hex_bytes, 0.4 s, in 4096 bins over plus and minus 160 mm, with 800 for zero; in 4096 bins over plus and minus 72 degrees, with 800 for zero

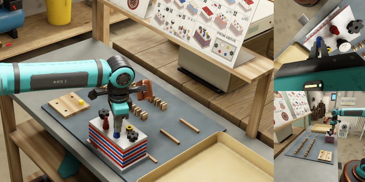R -17 985 1220, 0 100 0, -26 0 97, 11. Base. Camera 1146, 3 56 83, 100 -5 0

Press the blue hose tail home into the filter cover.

800800800800800800C0F800800800
